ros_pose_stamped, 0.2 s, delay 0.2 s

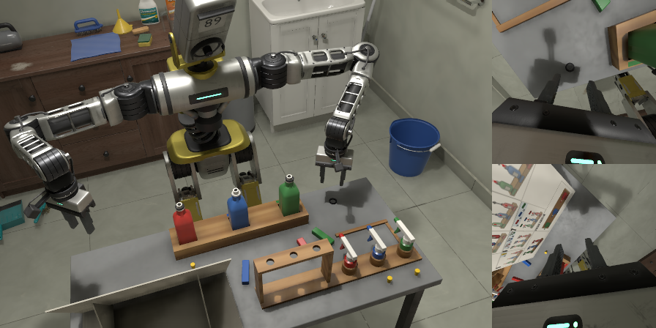R 369 -410 281, 0 1 -100, -65 -76 -1, 42. L 285 335 108, 0 -1 -100, -54 -84 1, 51. Base. Camera 1184 -170 1101, -72 18 -67, 29 95 -6
right_pose: {position: {x: 0.3694, y: -0.4099, z: 0.2810}, orientation: {x: -0.939, y: 0.344, z: -0.001, w: 0.004}}
right_gripper: {position: 0.0424}
left_pose: {position: {x: 0.2849, y: 0.3346, z: 0.1083}, orientation: {x: 0.960, y: -0.280, z: -0.001, w: 0.003}}
left_gripper: {position: 0.0509}
base: {forward: 0.0000, left: 0.0000, turn_left: 0.000}

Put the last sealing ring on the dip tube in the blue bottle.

right_pose: {position: {x: 0.3698, y: -0.4100, z: 0.2807}, orientation: {x: -0.939, y: 0.344, z: 0.000, w: 0.004}}
left_pose: {position: {x: 0.2838, y: 0.3471, z: 0.0525}, orientation: {x: 0.966, y: -0.260, z: 0.000, w: 0.001}}
left_gripper: {position: 0.0479}
base: {forward: -0.0002, left: 0.0000, turn_left: 0.000}
